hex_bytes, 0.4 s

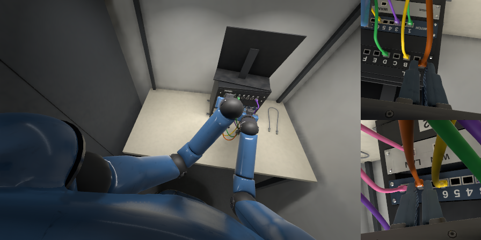R 404 600 503, 36 41 83, -92 3 39, 11. L 230 475 460, 23 63 74, -96 1 29, 11. Base. Camera 742, 0 81 59, 100 0 0

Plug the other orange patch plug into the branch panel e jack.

8228308027F58607F0F0F800800800800800800F0E800800800
